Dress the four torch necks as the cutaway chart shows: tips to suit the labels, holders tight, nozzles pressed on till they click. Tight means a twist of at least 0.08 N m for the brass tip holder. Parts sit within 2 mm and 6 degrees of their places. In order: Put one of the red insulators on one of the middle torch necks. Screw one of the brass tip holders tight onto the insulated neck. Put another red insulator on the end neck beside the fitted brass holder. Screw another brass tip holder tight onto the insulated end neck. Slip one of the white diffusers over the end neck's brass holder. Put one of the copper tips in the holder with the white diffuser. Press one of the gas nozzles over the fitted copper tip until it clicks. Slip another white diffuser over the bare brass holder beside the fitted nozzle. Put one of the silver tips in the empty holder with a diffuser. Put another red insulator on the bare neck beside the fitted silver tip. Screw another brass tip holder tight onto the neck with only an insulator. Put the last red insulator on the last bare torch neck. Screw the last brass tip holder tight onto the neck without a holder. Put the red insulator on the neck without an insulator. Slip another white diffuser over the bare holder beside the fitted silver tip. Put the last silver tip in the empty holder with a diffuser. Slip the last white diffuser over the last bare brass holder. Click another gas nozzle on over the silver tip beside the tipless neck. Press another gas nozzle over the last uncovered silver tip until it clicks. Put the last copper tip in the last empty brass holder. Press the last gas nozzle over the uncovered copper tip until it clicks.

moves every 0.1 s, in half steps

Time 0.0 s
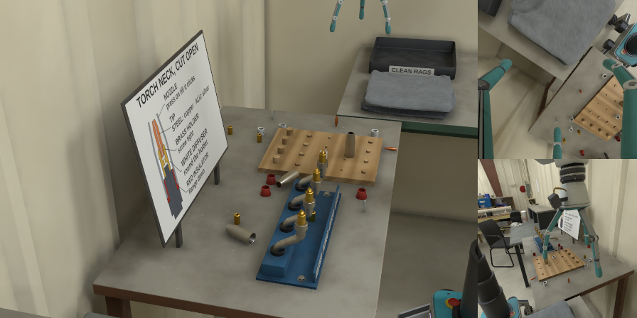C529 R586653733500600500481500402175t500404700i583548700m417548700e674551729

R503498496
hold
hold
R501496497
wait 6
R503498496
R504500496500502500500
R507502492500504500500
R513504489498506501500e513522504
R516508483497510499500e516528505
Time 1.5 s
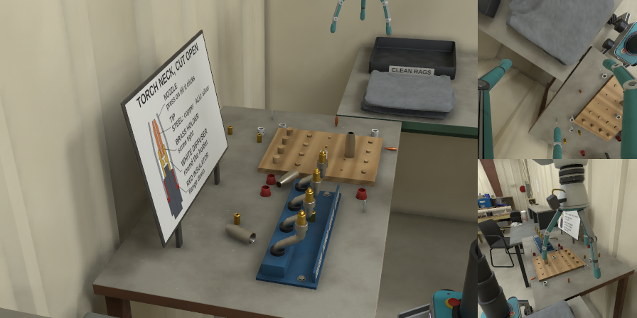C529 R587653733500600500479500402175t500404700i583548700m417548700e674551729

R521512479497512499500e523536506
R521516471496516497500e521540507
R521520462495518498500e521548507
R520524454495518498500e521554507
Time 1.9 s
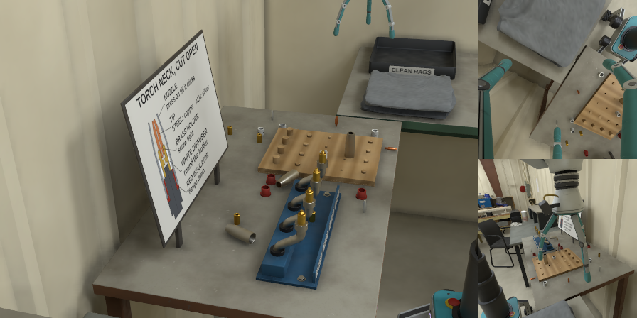C529 R590656729501600497472498404175t500404700i583548700m417548700e678556730

R517526445492518497500e521560507
R512526434492518497500e513566507
R506526423492518497500e508574507
R499526413492518497500e501572506
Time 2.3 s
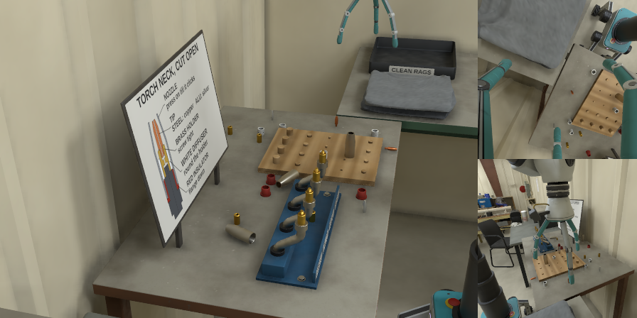C529 R592660720501600493462494408175t500404700i583548700m417548700e680566731

R491522406493516499500e489572505
R485518398495514498500
R479512392496510500500e472572503
R474504390498508501500e458560501
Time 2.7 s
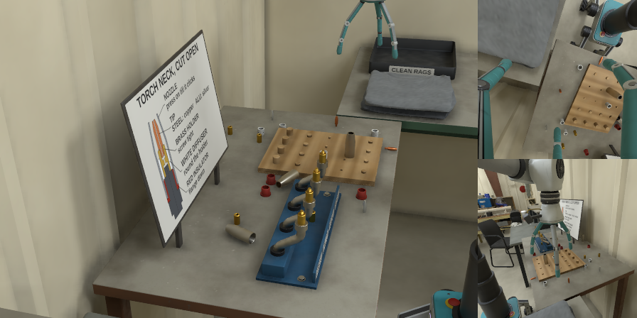C529 R590664704501599490455491411175t500404700i583548700m417548700e678579732

R470496390499506503500e451544500
R467490389502504504500e444540499
R469484393e441534498
R471478398504502504500e437528496
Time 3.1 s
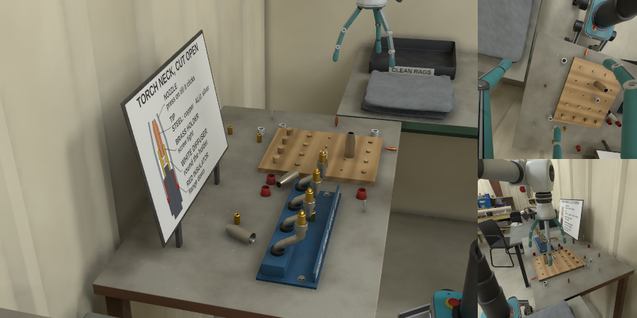C529 R585663688500599490452491413175t500404700i583548700m417548700e669587731

R473474406507502505500e437520496
R475472414508500507500e439512495
R479472423508498507500e440506492
R482470433508498507500e447500493
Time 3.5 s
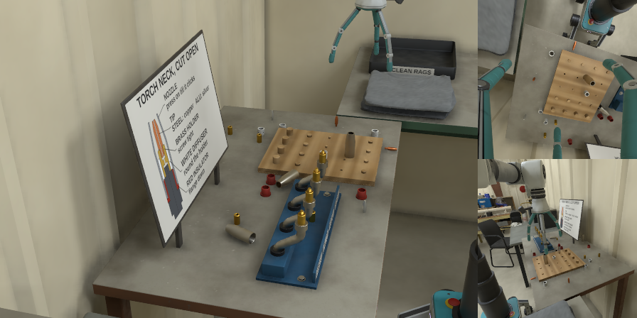C529 R580659674497600494452493412175t500404700i583548700m417548700e658590730

R487472442510498506500e453494495
R488474450508500507500e459492494
R491478460508500507500e466488495
R494482470507500505500e477486498
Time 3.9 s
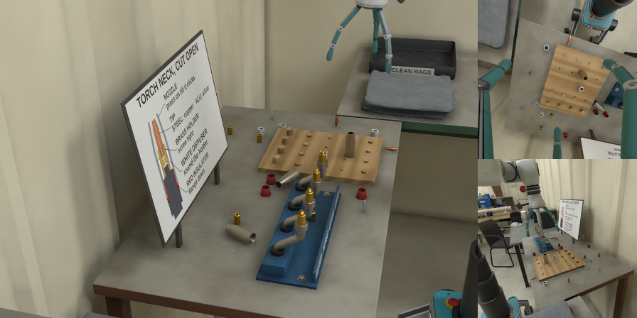C529 R578656667493600499453496412175t500404700i583548700m417548700e649590729

R497486477
R499490485
hold
hold
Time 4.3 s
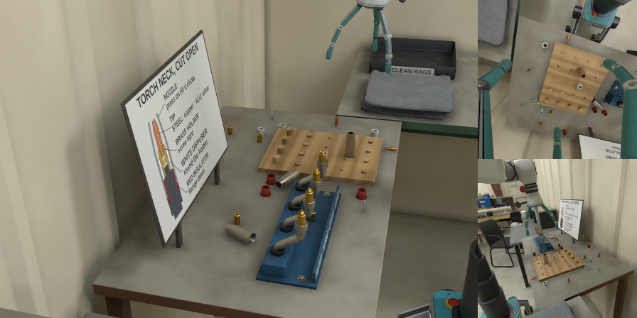C529 R577654664492600501453497412175t500404700i583548700m417548700e646589729

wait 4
R502496495
hold
hold
hold
R487498478501502502500t500501500i499499500m501499500
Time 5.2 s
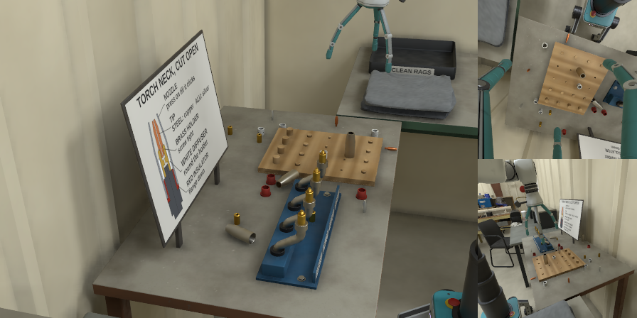C529 R577654664492600501453497412175t500404700i583548700m417548700e646589729

R470500454501504502500t500507500i494497500m506497500
R452504426501508502500t500512500i490494500m510494500
R441506404500510504500t500511500i490495500m510495500
R443506386500512504500t500511500i491495500m509495500
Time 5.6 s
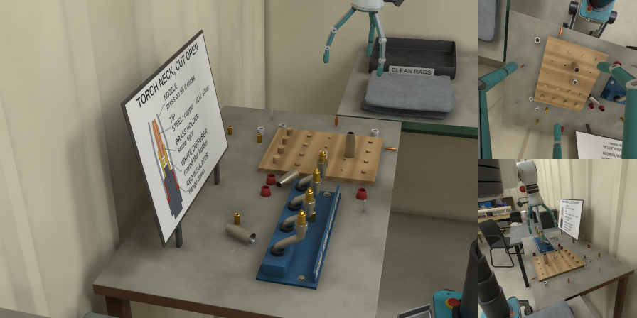C529 R571655655491600501450497413155t500416700i573542700m427542700e634593724

R450504373501514506500t500511500i491495500m509495500
R463502364500514504500t500511500i491494500m509494500
R474500359500514504500t500511500i491494500m509494500
R486500357500514504500t500511500i491494500m509494500e394520414
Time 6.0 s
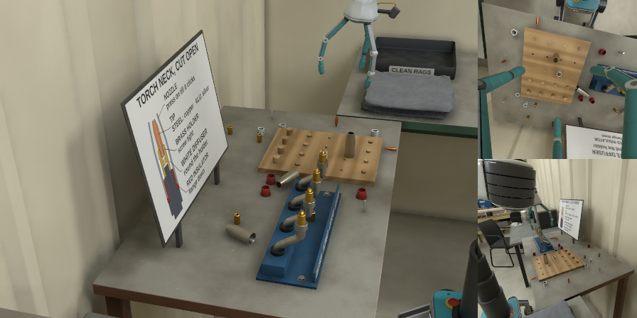C529 R563656635489599502444495417127t500431700i561535700m439535700e614600712

R497498356501514506500t500511500i490495500m510495500e398502412
R504496357501514506500t500511500i490495500m510495500e400478412
R511496356499514507500t500511500i490495500m510495500e404470407
R515496356498514505500t500511500i490494500m510494500e408460401
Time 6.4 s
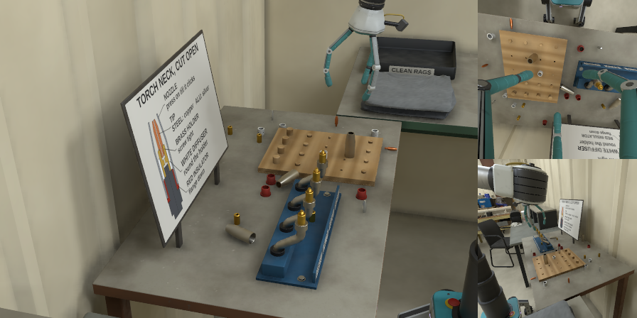C529 R562655613486599504438494422098t500446700i548528700m452528700e597598697

R519496359498514505500t500512500i490494500m510494500e414458395
R518496366500512504500t500512500i490494500m510494500e425470395
R517496377499512503500t500512500i490494500m510494500e436466400
R514496399499510503500t500512500i489494500m511494500e451462415
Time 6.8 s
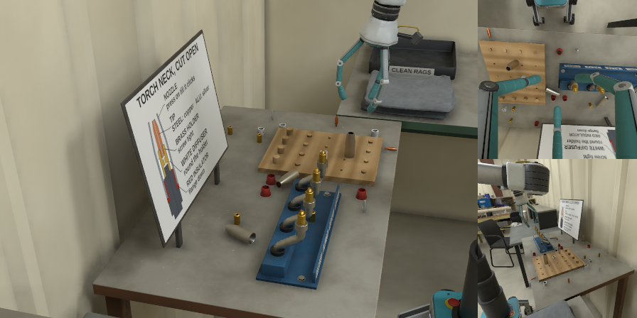C529 R565655592484599505432492427067t500462700i535520700m465520700e583593679

R512496422t500512500i489494500m511494500e465468435
R509498451t500506500i495497500m505497500e480480461
R505498475498502501500t500503500i495497500m505497500
Rt500505499i495497499m505497499
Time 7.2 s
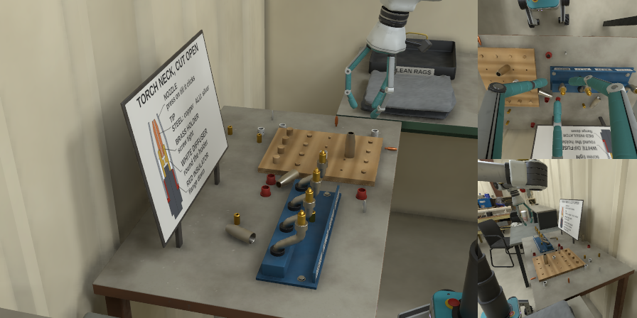C529 R566655582483598505430492429045t500473700i526515700m474515700e579589670

Rt500511497i488493496m512493496
Rt500499500i499499500m501499500
R503498496t500495501
R503500496t500497502i503502502m497502502
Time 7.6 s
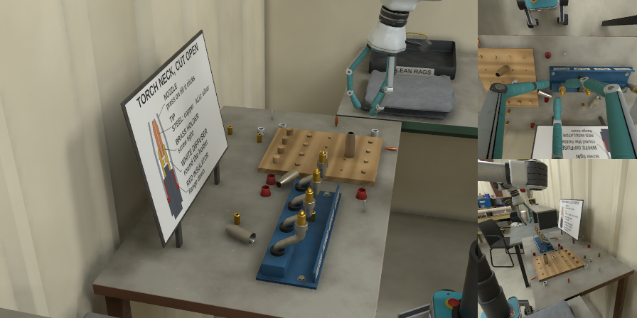C529 R566655582483598505430491429036t500475699i521512699m479512699e579589670

R503512501t500501500
R503526505499500498500
R504552512499500494500
R504576516498500492500
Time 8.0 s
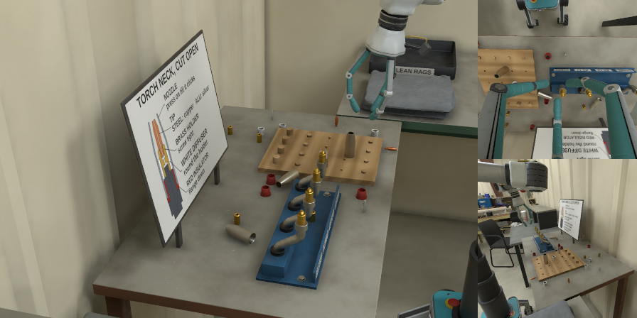C529 R566658583484599504430492429035t500476699i521512700m479512700e580591671

R503600519497500490500
R504614521497500490500
R504624522497500490500
R504630525496500488500
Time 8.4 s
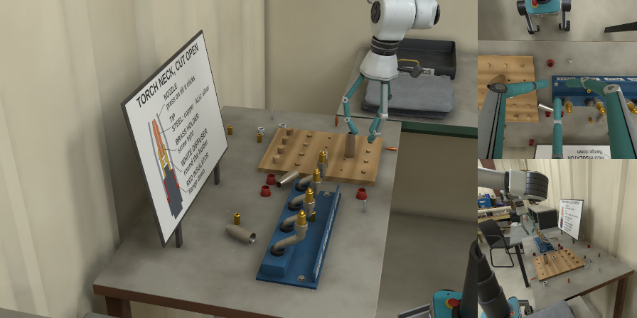C529 R567675586490599503429495429035t500476699i521512700m479512700e584601675

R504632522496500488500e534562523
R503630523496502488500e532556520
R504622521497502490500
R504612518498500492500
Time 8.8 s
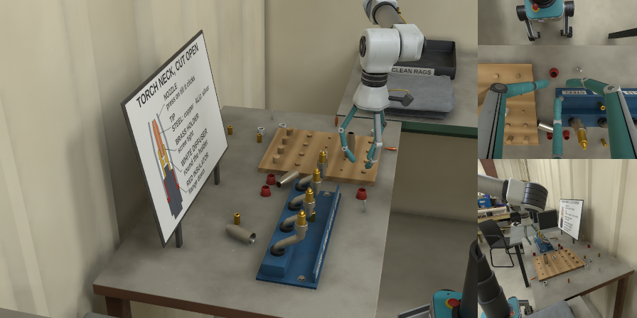C529 R567696590497600501429499430035t500476699i521512700m479512700e588610677

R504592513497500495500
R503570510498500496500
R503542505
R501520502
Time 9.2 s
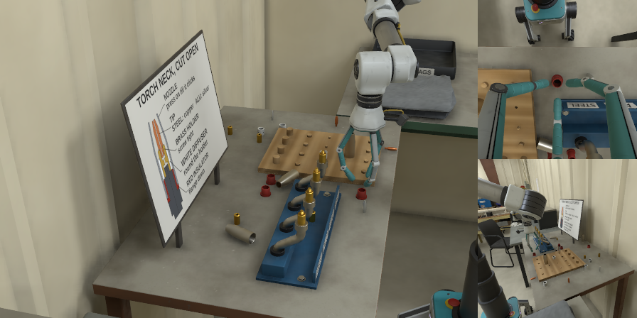C529 R568709592500600500429500430035t500476699i521512700m479512700e591616678

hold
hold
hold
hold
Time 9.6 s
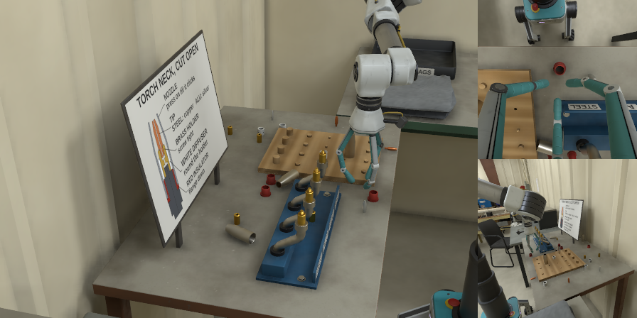C529 R568710592500600500429500430035t500476699i521512700m479512700e592616678

R510488493
R517478489
R530480485
R538490483
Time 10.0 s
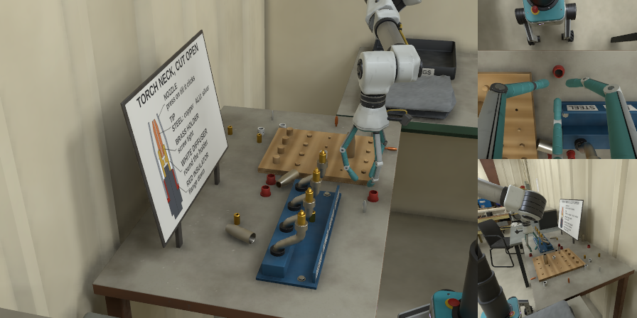C529 R570707591499600500429500430035t500476699i521512700m479512700e592616678

R537506484
R527516487
R516514492
R508508494
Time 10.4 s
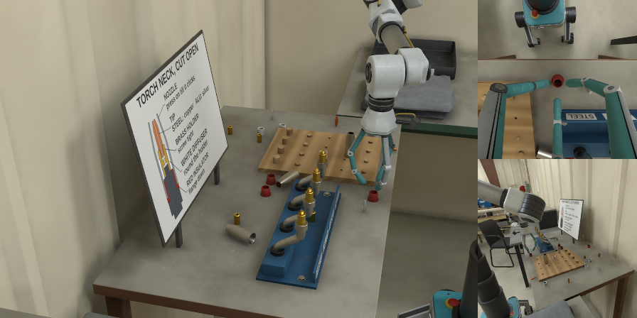C529 R574709589500600500429500430035t500476699i521512700m479512700e592619677

R504502496
hold
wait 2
R502518499
R502538499t500502500i498499500m502499500
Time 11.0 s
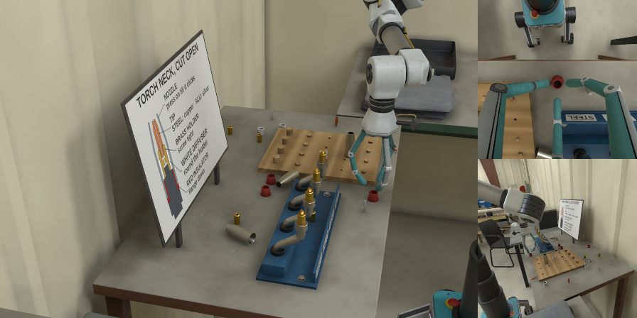C529 R575710589499600500429500430035t500476699i521512700m479512700e593619677

R504550498t500503500i495497499m505497499e508518494
R501546497t500501500i499499500m501499500
R501530497
hold
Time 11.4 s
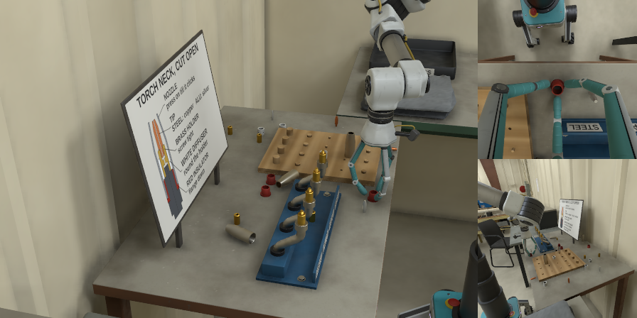C529 R575717589500600500429500430030t500478699i518511699m482511699e594622675

R502506499
Rt500502500i498499500m502499500
Rt500504500i496498500m504498500
Rt500504500i496497500m504498500
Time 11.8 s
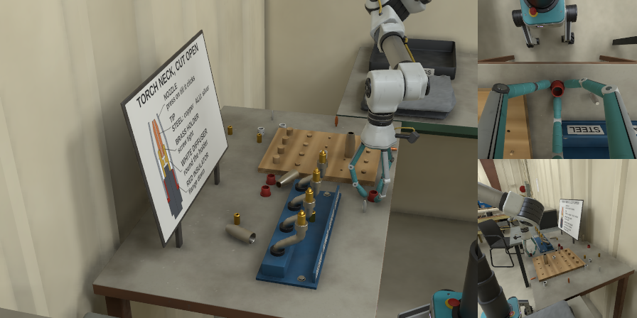C529 R575718589500600500429500430027t500480699i517510699m483510699e594622675

Rt500504500i496497500m504498500
Rt500504500i496498500m504497500
Rt500504500i496498500m504497500
Rt500501500i498499499m502499499
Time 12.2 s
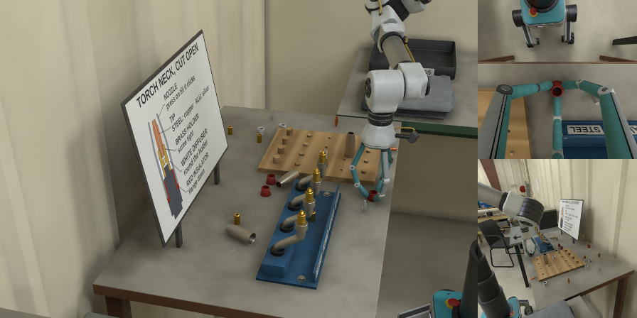C529 R575718589500600500429500430019t500484700i514508700m486508700e594622675

Rt500505498i493496497m507496497
Rt500509497i488493495m512493495
Rt500511496i486492494m514492494
R501496497
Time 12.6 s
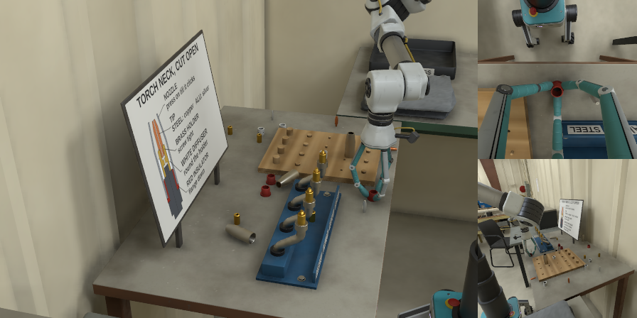C529 R575718589500600500429500430017t500485699i513507699m487508699e594622675

R501484497i487492495
R501470497t500509497m513492495
R501456497
R504448498
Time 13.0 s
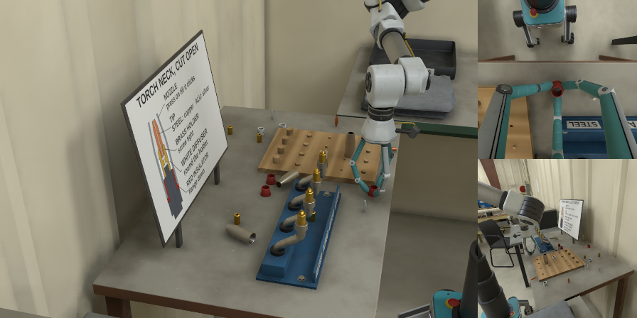C529 R575714589499600500429500430017t500485699i513507699m487507699e593621676

R504458498
hold
R501488497
hold
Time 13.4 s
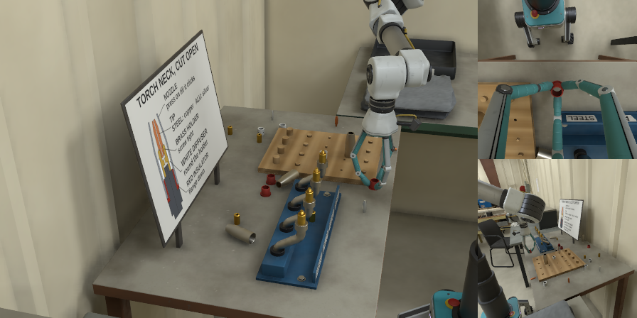C529 R575710589499600500429500430017t500485699i513507699m487507699e593619677

hold
hold
R487480487
R472462476
R453438459
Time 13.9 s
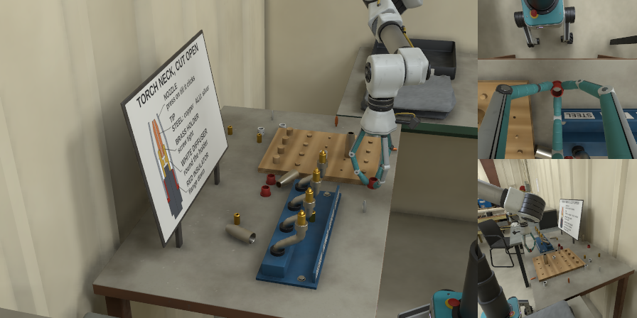C529 R573708588499600500429500430017t500485699i513507699m487507699e591618676

R439424450499500498500
R430410441e453448452
R426406437e453442445
R422402434
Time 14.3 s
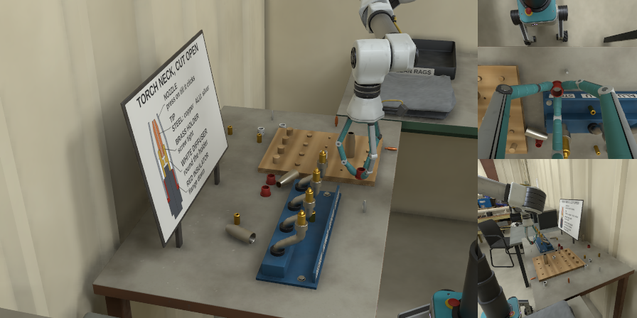C529 R564697581500600500429500430017t500485699i513507699m487507699e584611668

R421402432498500501500
R417406432
R413414434
R411436439
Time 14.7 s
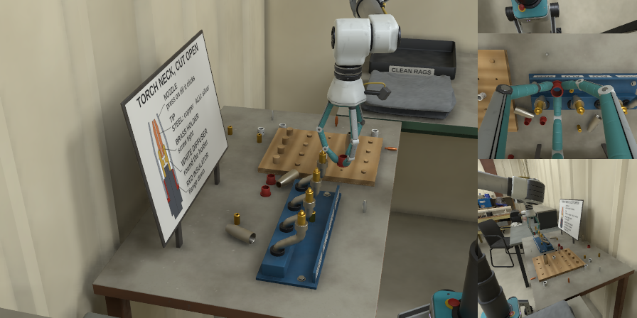C529 R549681570500600499429499430017t500485699i513507699m487507699e578602657

R413460447
R429488462
R447506475498500501500
R469512487
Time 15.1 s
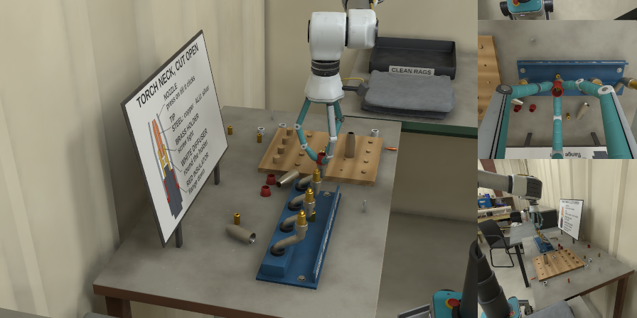C529 R537677563500600499429499430017t500485699i513507699m487507699e575599647

R486510494
hold
hold
hold
hold
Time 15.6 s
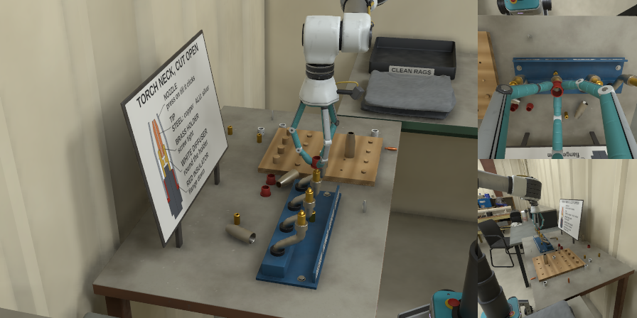C529 R535678562500600498429499430017t500485699i513507699m487507699e575600646

R502502499
R502504499503500501500
R502508499
R501510497
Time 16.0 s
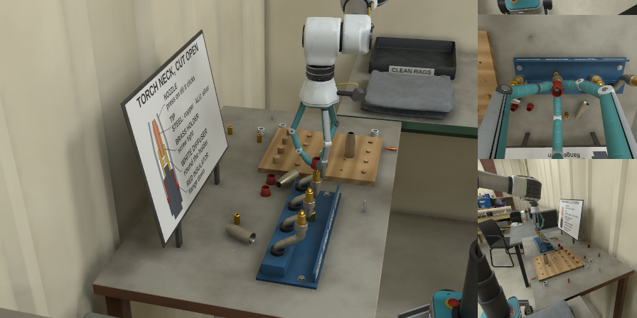C529 R535679563500600499429499430017t500485699i513507699m487507699e575600646

R501512497
R501512497
R501512497
R503512496
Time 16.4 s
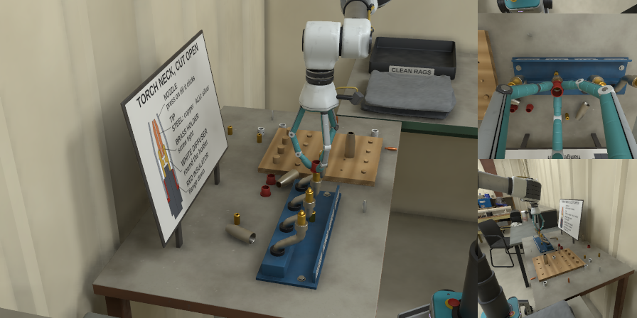C529 R535682562500600499429499430017t500485699i513507699m487507699e576601645

R503512496
R503512496
R502512499
R502512499
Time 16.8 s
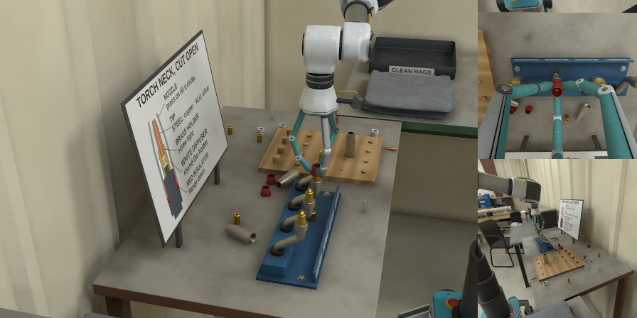C529 R535684562500600499429499430017t500485699i513507699m487507699e576602645

R502512499
R501512497
R501512497
R501512497
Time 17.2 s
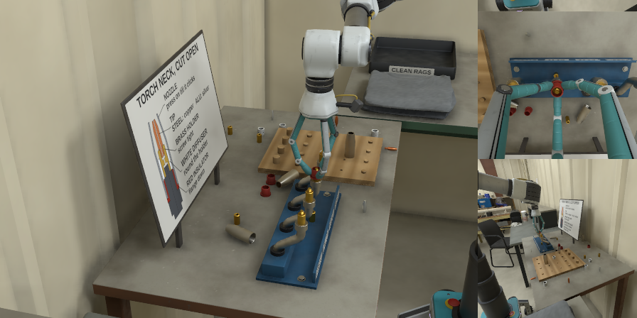C529 R535686562500600499429499430017t500485699i513507699m487507699e576603645

R501512497i486493495
R501512497
hold
hold
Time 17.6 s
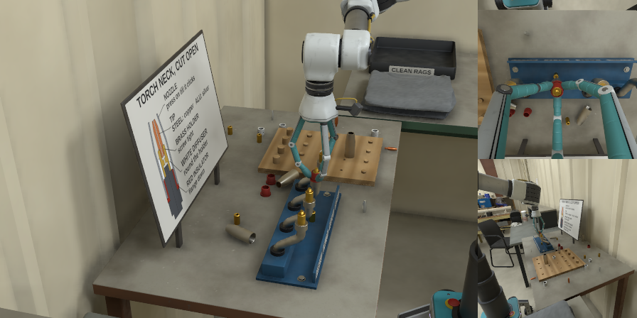C529 R535687562500600499429499430017t500485699i513507699m487507699e577604644

R502502499
Re497496499
hold
R501498497
hold
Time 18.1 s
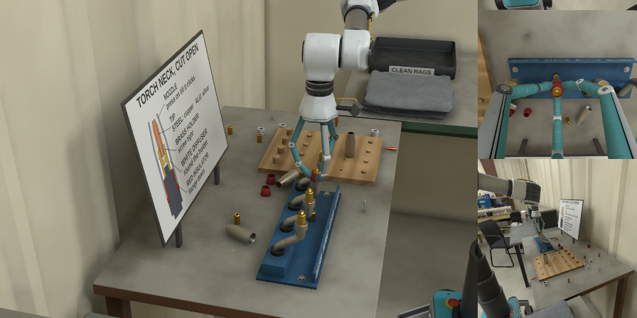C529 R535687562500600499429499430017t500485699i512507699m487507699e576604644

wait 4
Rt500509497i488494496m512493496
R502500499t500504499i495497498m505497498
Rt500499500i501500500m499500500
Rt500499500i501501500m499501500
Rt500498500i501501500m499501500
Rt500498500i501501500m498501500
Rt500496500i503502500m497502500
Rt500496500i505503500m495503500
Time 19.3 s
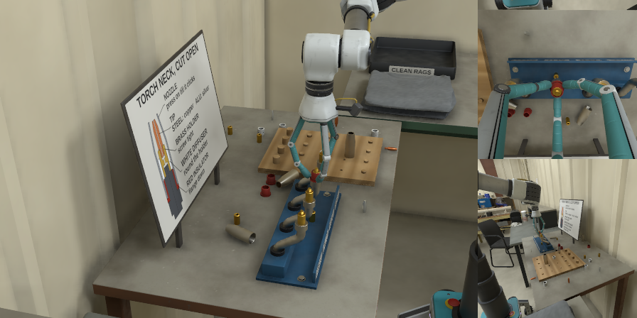C529 R535688562500600499429499430024t500481699i516509699m484509699e576604645

Rt500496500i505503500
Rm497502500
hold
R503494496
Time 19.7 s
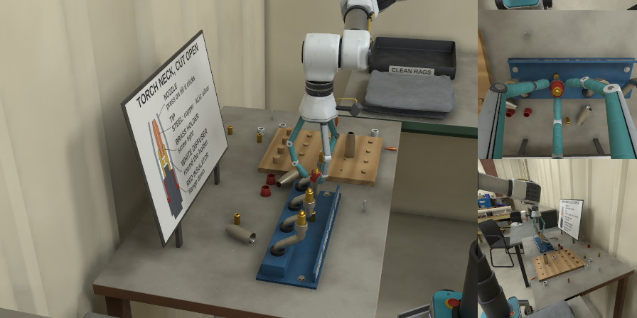C529 R535688562500600499429499430034t500477699i520512699m480512699e576604645

R503492496
R503474496500498500500
R504454498500494500500
R514438497500468500500t500503500i496498500m504498500
